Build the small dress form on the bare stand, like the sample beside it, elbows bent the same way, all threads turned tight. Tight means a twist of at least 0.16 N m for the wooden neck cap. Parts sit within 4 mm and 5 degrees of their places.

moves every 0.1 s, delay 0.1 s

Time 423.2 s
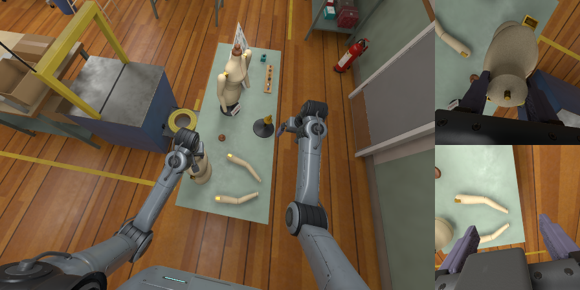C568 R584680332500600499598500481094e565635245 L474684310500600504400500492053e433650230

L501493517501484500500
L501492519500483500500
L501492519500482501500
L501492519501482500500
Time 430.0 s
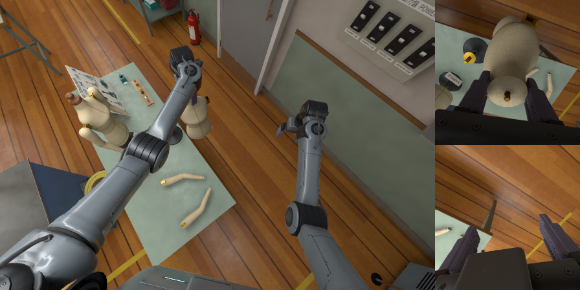C569 R586680330500600499598500481094e567635242 L467661369497600497571500430053e453612287

L467486507500481500500
L467486507501481501500
L468485508501482501500
L468485507500482500500
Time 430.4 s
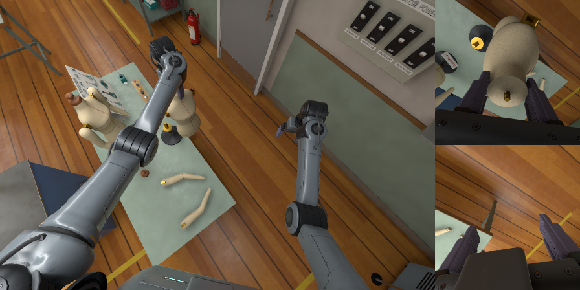C569 R586680330500600499598500481094e567635242 L452655372497600496588501453053e445608290

L467485507500482499500
L467485507500482500500
L468485508500482501500
L468485508500482500500
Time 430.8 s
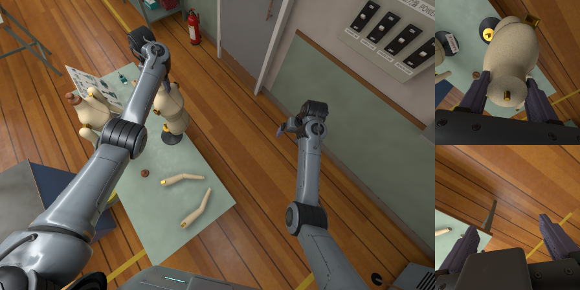C569 R586680330500600499598500481094e567635242 L438650375499600495598500479053e439603294

L468485507501482500500
L468485507501482500500
L469487507500483500500
L472490507500484500500
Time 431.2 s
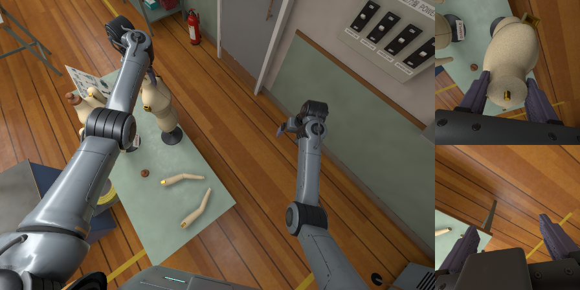C569 R586680330500600499598500481094e567635242 L424644377500600495600500507053e434595297

L481500505501489500500
L492508503501495500500
L498507500
hold
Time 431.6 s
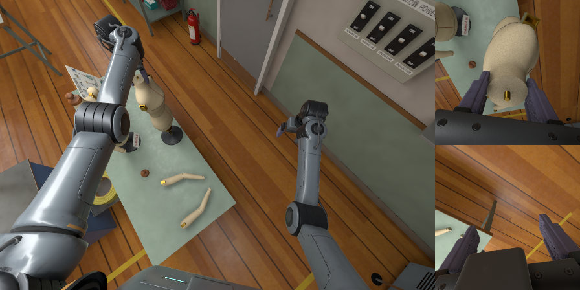C569 R586680330500600499598500481094e567635242 L417646379501600496598500521053e432590299

hold
hold
L500498501
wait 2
L500498500
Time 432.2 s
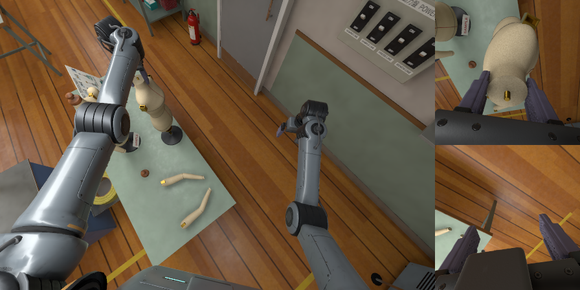C569 R586680330500600499598500481094e567635242 L417646379501600496598500521053e432590299

L500500498
L500502496
L500502495
L500501496
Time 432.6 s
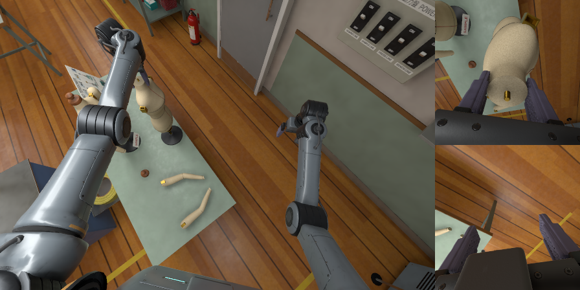C569 R586680330500600499598500481094e567635242 L417647377501600496598500521053e432592298

L500502497
L500504497
L500504499
L499504500
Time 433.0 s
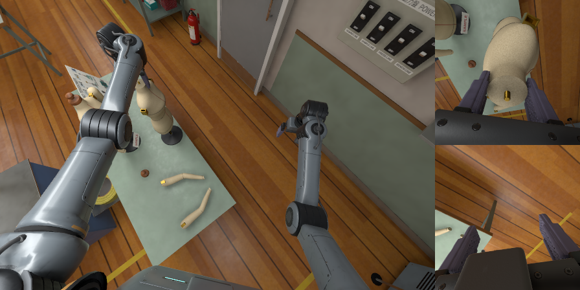C569 R586680330500600499598500481094e567635242 L417649376501600496598500521053e432595297

L499504501
L500503501
hold
hold
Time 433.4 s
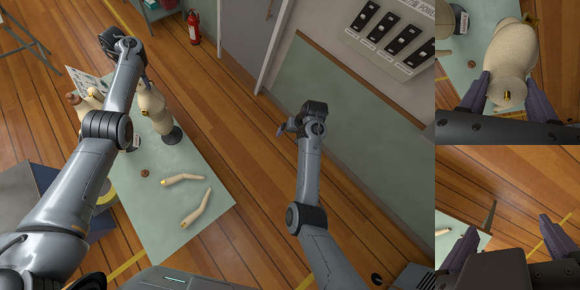C569 R586680330500600499598500481094e567635242 L417652376501600496598500521053e432596297

hold
hold
L499498501
hold
L499497501
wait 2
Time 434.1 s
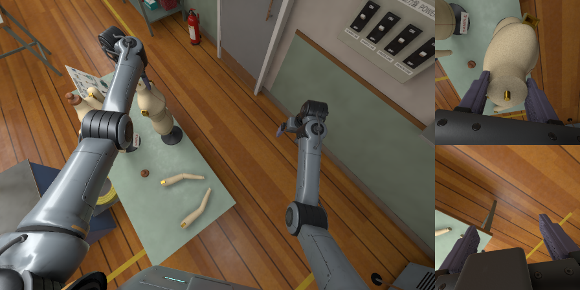C569 R586680330500600499598500481094e567635242 L417652376501600496598500521053e432596297

hold
L499500503499500500500
L499502504
L499505506498500500500
L499509507498501500500
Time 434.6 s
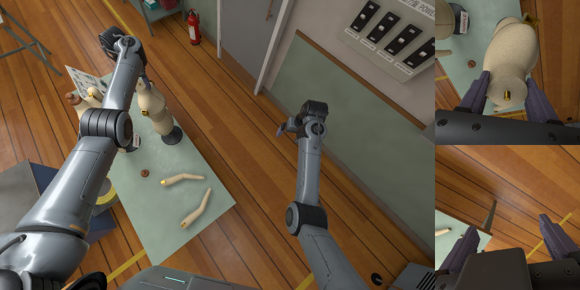C569 R586680330500600499598500481094e567635242 L417653376501600495598500521053e432594298

L499513506
L499516504499500500500
L500517502
L500514501
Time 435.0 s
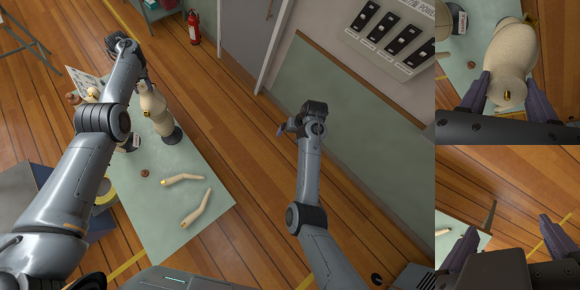C569 R586680330500600499598500481094e567635242 L417659379501600492598500520053e432590299

L500509501
L499504501
L499500501
hold
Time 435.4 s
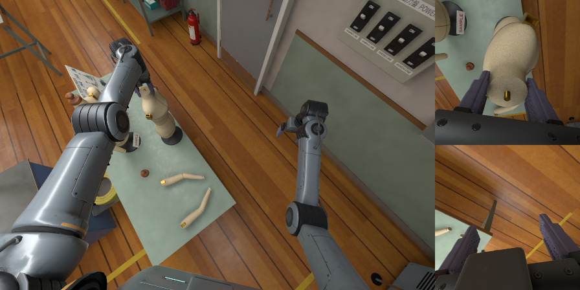C569 R586680330500600499598500481094e567635242 L417664379501600492598500520053e431590299

hold
L500501500500500500512
hold
hold
hold
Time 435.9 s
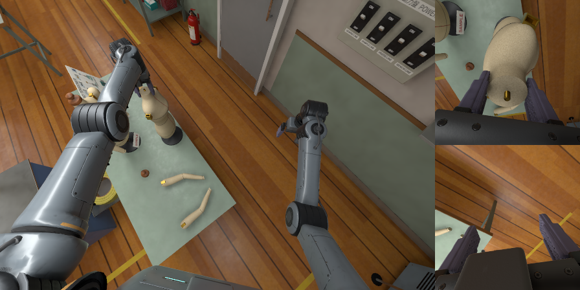C569 R586680330500600499598500481094e567635242 L416664379501600492598500521053e431590299

hold
hold
L500496500500500500519
L500489501
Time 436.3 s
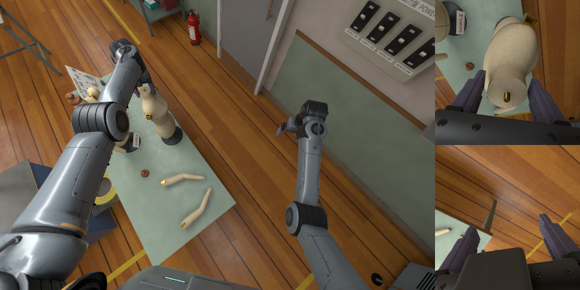C569 R586680330500600499598500481094e567635242 L416665379501600492598500520065e431590299

L500479502
L500468502
L500467502e501493502
L499475501e499494502
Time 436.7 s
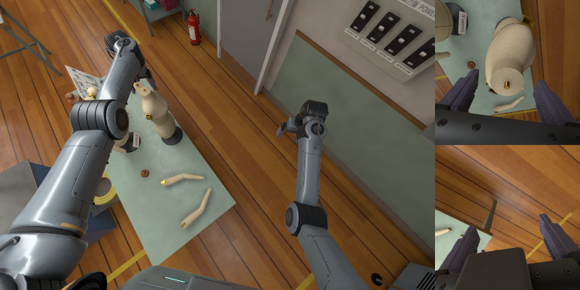C569 R586680330500600499598500481094e567635242 L416656379501600492598500521084e432588300

L499485500
hold
hold
hold
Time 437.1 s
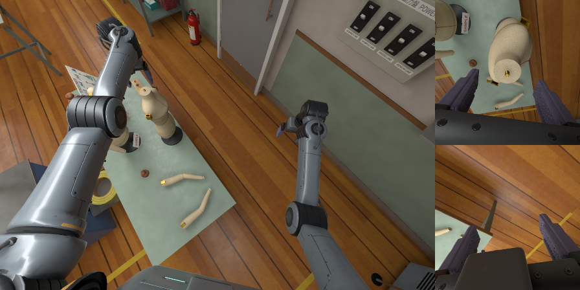C569 R586680330500600500598500481094e567635242 L416648380501600492598500520084e432585300

hold
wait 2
L500501499
hold
hold
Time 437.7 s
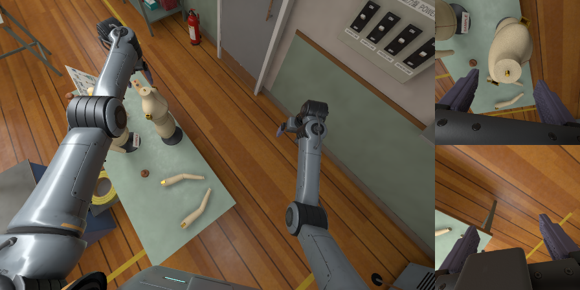C569 R586680330500600499598500481094e567635242 L416648380501600492598500520084e432586300

hold
hold
B496496500
B490490500
B484482500
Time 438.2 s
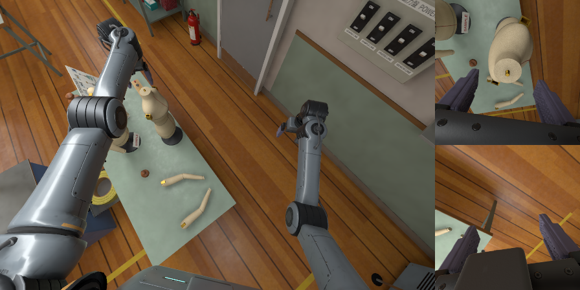C569 R586680330500600500598500481094e567635242 L416648379501600492598500520084e432586300

B478475499
B472469499
B466463499
B462459499
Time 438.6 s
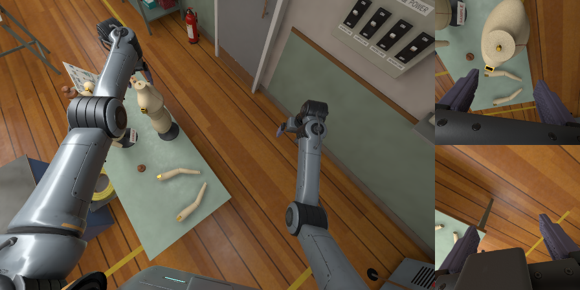C568 R587686330500600499598500481094e568641242 L418654380501600492598500520084e433591300

B459455499
B457453499
B455451499
B454451499
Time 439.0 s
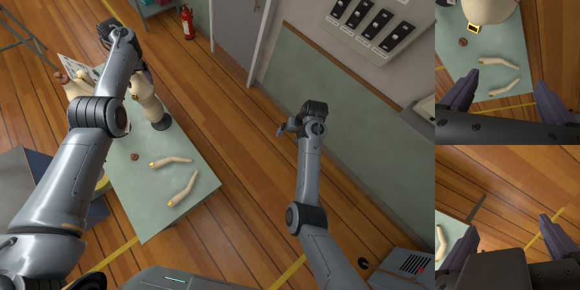C568 R587681328500600499598500480094e567636240 L418649380501600492598500519084e433587300

B455451499
B457453498
B460456498
B464460499
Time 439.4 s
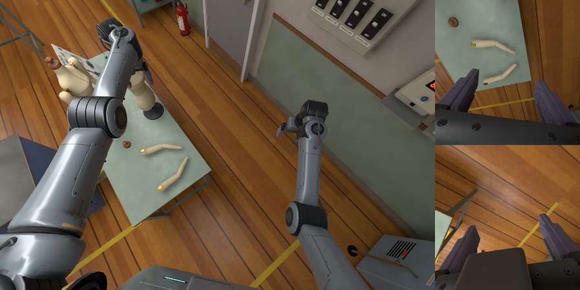C569 R585681325500600499598500481094e565636238 L416649376501600492598500520084e431586297

B468465500
B473470499
B478476499
B485483500
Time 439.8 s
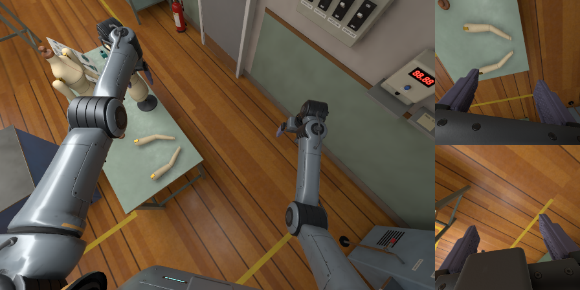C569 R587682329500600499598500481094e568637242 L418650379501600492598500520084e434588300

B491491500
hold
hold
hold
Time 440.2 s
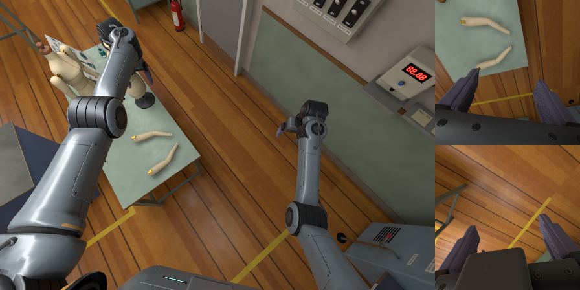C569 R586679333500600499598500481094e567634245 L417647383501600492598500520084e432585303

R500500500
hold
hold
R500501500 L500501500
R500506500e500506500 L500506500e500506500
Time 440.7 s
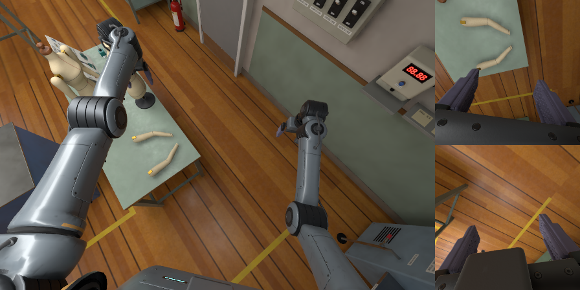C569 R586679333500600499598500481094e567634245 L417647383501600492598500520084e433585303

R500515500e500515500 L500515500e500515500
R500522499e500521500 L500522499e500521500
R500526500e500522500 L500526500e500522500
R500525500e500521500 L500525501e500522500
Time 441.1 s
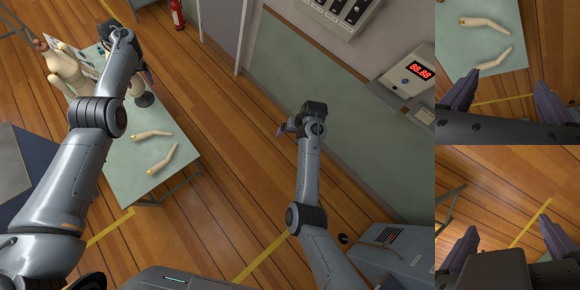C568 R587681333500600499598500481094e568635245 L417649382501600492598500520084e433586303

R500520500e500520500 L500521500e500521500
R500519500e500520500 L500519500e500520500
R500520500e500520500 L500520500e500520500
R500518500e500520500 L500518500e500519500
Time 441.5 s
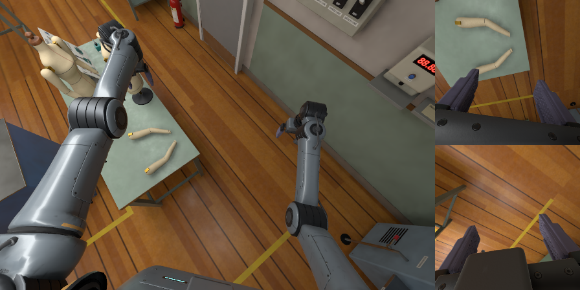C569 R584684326500600500598500481094e565638239 L415653377501600492598500520084e431589297

R500512500e500519501 L500512500e500517501
hold
hold
hold
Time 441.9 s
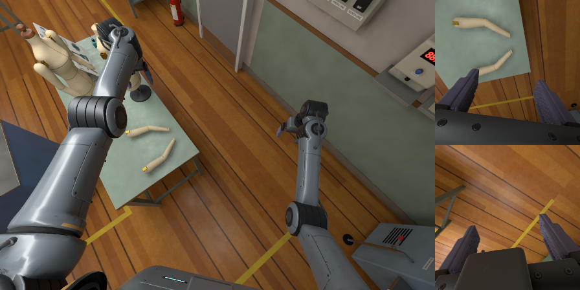C569 R584685330500600499598500481094e565641242 L415654380501600492598500521084e431591300

hold
hold
L497509494501502500480
L494518486503505499500
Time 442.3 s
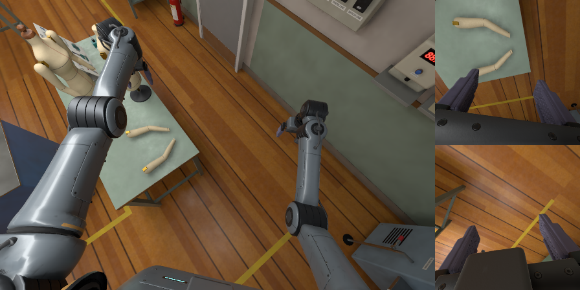C569 R584685330500600499598500481094e565641242 L415654380501600492598500521084e431591300

L491530477504508498500
L489536471505511498500e486560473
L488540468506512498500
L488540467506512498500
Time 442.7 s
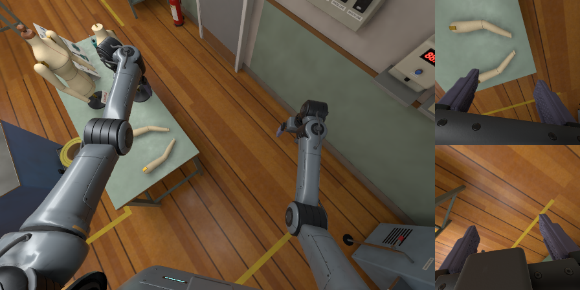C569 R584685330500600500598500481094e565641242 L411665371503600498600497509084e428611293

L488539469506512498500
L487539469506512498500e501544459
L488539469506512498500
L488540468506511498500
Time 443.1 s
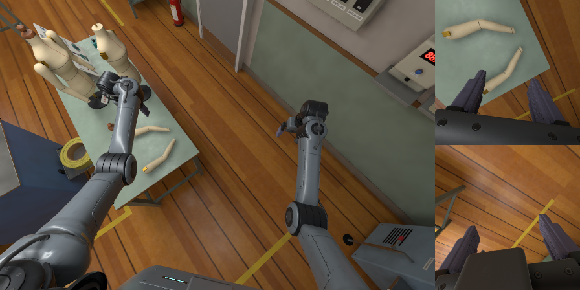C569 R584685330500600499598500481094e565641242 L406683357507600507599494490064e424633275

L488539469506511498500
L488539468506512498500
L488539468506512499500
L488539469506512499500
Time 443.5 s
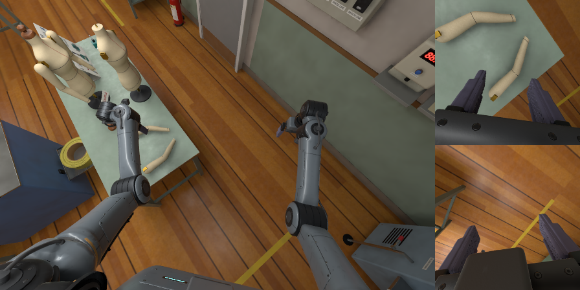C569 R584686330500600499598500481094e565641242 L401700342512598514596493472064e433644261

L488539469506511498500
L488539468506511498500
L488539467506511499500
L488539467506512499500
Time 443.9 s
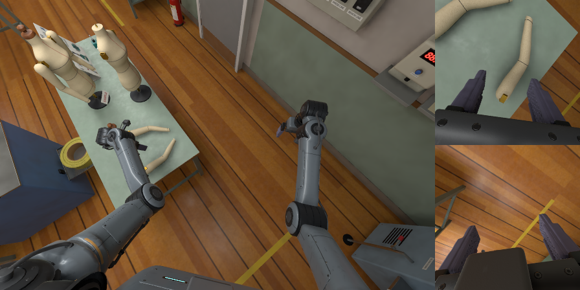C569 R584686330500600499598500481094e565641242 L395717328518596521589494454064e443647255

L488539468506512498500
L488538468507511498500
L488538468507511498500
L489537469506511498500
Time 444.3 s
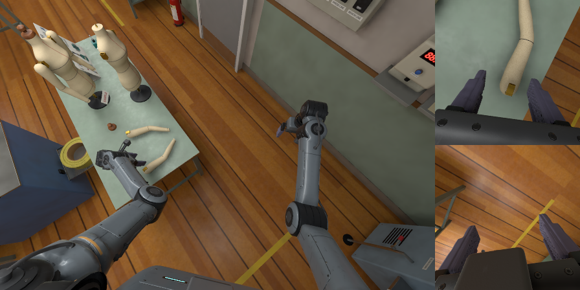C569 R584686330500600499598500481094e565641242 L390735314524593526579497438064e445647254

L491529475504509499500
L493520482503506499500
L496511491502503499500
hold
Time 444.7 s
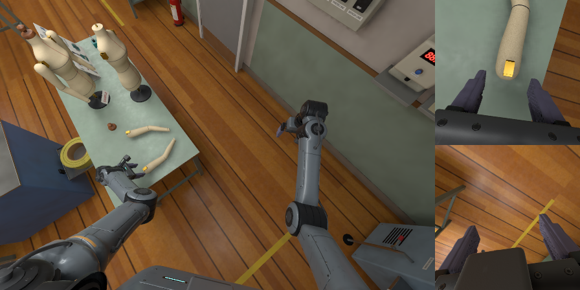C569 R584686330500600499598500481094e565641242 L386748303531591529569500428064e437649253

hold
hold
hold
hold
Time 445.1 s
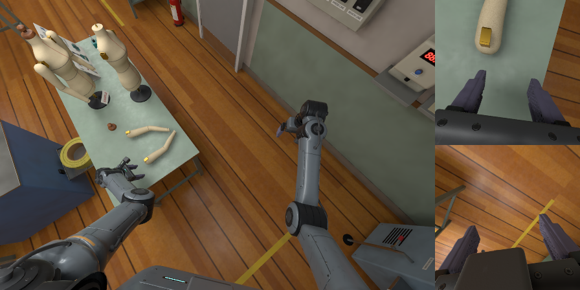C569 R584686330500600499598500481094e565641242 L386749302531590530569500427064e436649252

hold
B504505496
B511515489
B518523483
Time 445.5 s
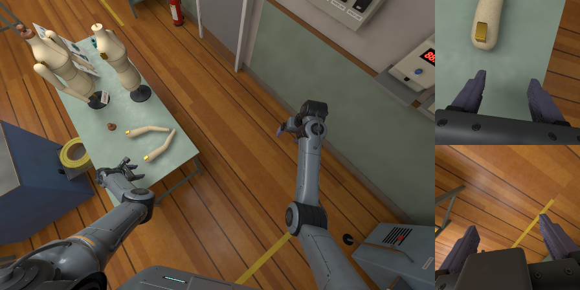C569 R585686330500600499598500481094e565641243 L386749302531590529569500427064e436649253

B518523482
B511514488
hold
hold
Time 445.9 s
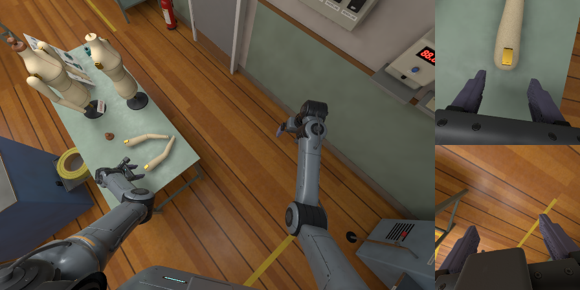C568 R585681332500600500598500481094e566636243 L386744304531590530569500427064e437644253

hold
hold
hold
hold
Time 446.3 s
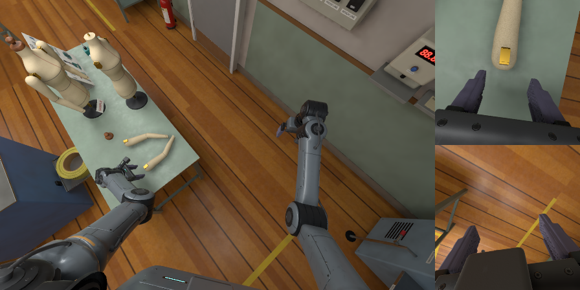C569 R585681331500600499598500481094e566636243 L386744303531590530569500428064e437644253

L502500508500497500500
L503500514500494500500
L503499511
hold
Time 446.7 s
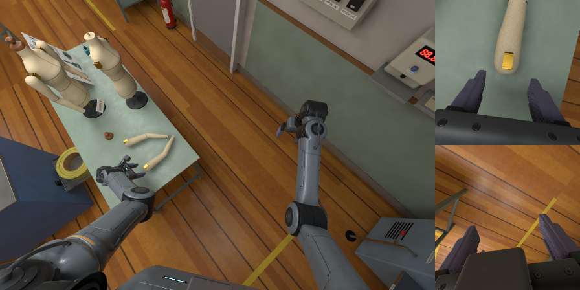C569 R585681331500600499598500481094e566636243 L387744306530590531572500431064e437643255

L500500500500499500500
hold
L501502501
L504514505501500500500
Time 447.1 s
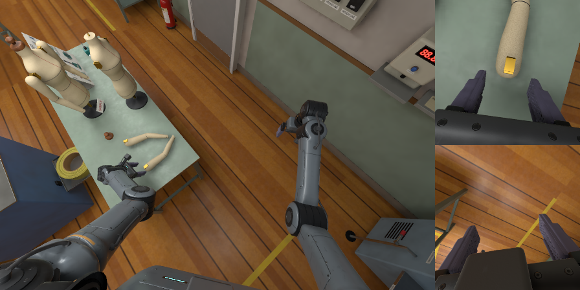C569 R585681331500600499598500481094e566636243 L387744307529590531573500432064e437643255

L508526509501500499500
L510530511
L509528511
L507521508
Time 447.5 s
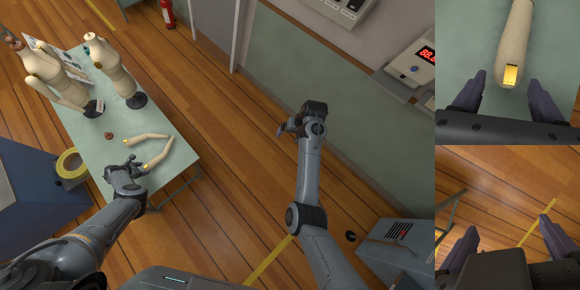C569 R585681331500600499598500481094e566636243 L390754310530590532573500432064e429642257

L504513504
hold
L501501500
hold
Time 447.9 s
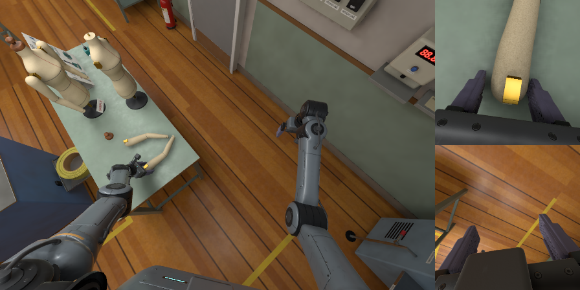C569 R585681331500600499598500481094e566636243 L392760312530590532573500432064e419641257

L500500500500500500497
L500500500500500500496
L500500500
hold
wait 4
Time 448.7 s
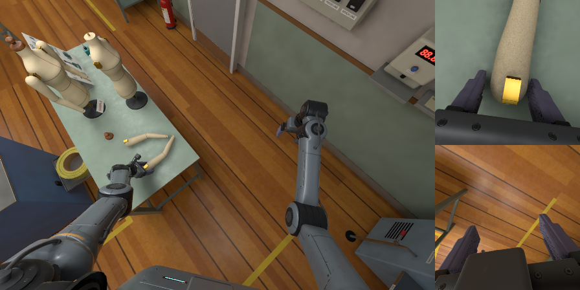C569 R585681331500600499598500481094e566636243 L393760312530590532573500432064e419641257

hold
L500500500500500500497
hold
L500500500500500500497
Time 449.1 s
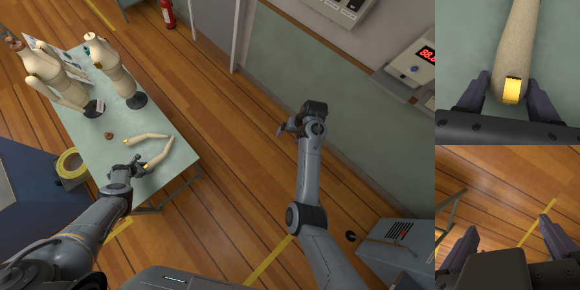C569 R585681331500600499598500481094e566636243 L393760312530590532573500432057e419641257

hold
L500500500500500500497
hold
L500500500500500500497
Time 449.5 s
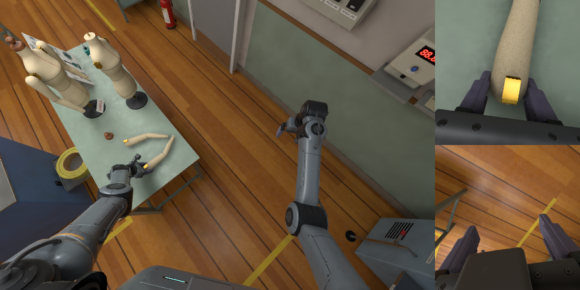C569 R585681331500600499598500481094e566636243 L393760312530590532573500432051e419641257

hold
hold
L500499500
L500492502502501499500
L502483505504501497500
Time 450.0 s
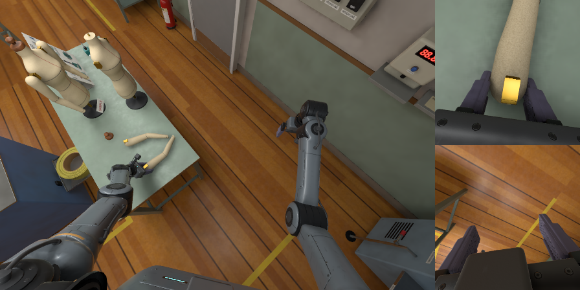C569 R585681331500600499598500481094e566636243 L393760312530590532573500432050e420641257

L504472508506501494496
L504463510508502492509
L505459512509502491500
L508459514510502490500
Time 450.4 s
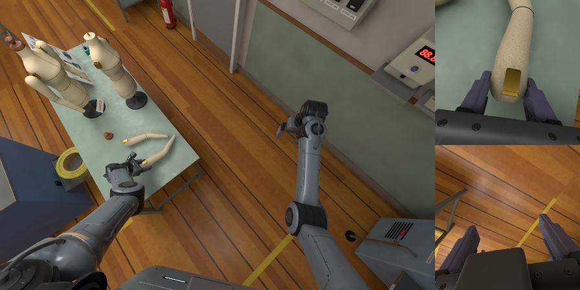C569 R585681331500600499598500481094e566636243 L394748315537584539572500431050e430641259

L511461516510503490500
L513462518509503490500
L515463520509502490500
L516466520509502490500
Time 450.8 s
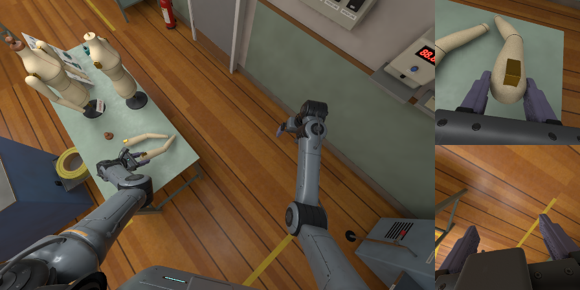C569 R585681331500600499598500481094e566636243 L398731322550572548569500428050e437638265

L513474516507502492500
L508483510504501495500
L504491505
L502497502501500499500
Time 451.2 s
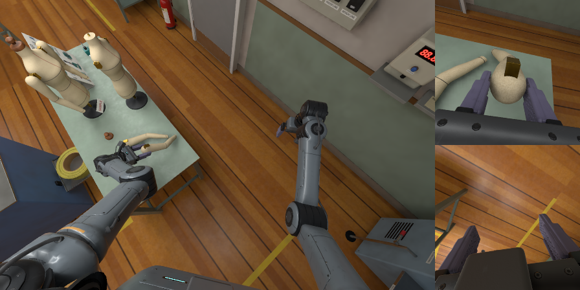C569 R585681331500600499598500481094e566636243 L403719329559560554568500426050e439634270

hold
hold
L500500500500500500490
L500499500
L500492500
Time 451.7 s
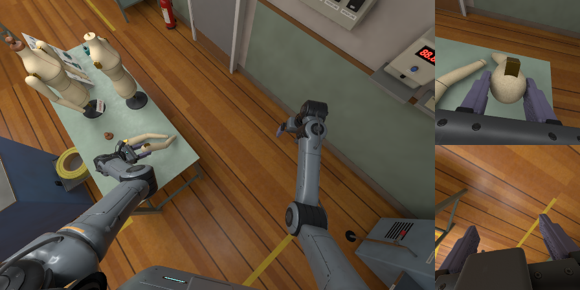C569 R585681331500600499598500481094e566636243 L404718329559559555568500426050e440634270

L500484500
L500480500
L500481500
L500489500
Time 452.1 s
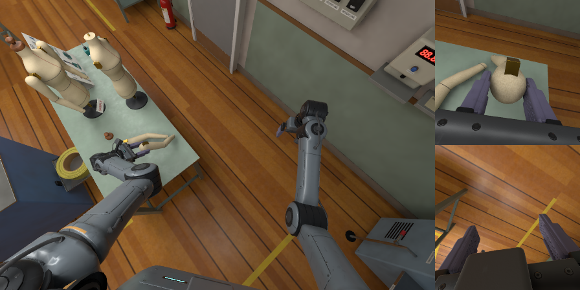C569 R585681331500600499598500481094e566636243 L404711329559560554568500426049e444632271

hold
hold
L492492503500504502500
L482483507500507504500
